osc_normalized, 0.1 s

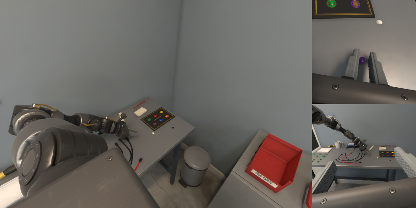R 481 -114 413, -20 98 -7, 97 21 15, 110. L 369 603 25, 73 -21 -65, -28 -96 0, 18. Camera 104 67 710, 50 61 -61, 78 -63 0

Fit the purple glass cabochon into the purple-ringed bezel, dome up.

[0.000, 0.000, 0.000, 0.000, 0.000, 0.000, -1.00, 0.000, 0.000, -0.015, 0.000, 0.000, 0.000, 0.67]
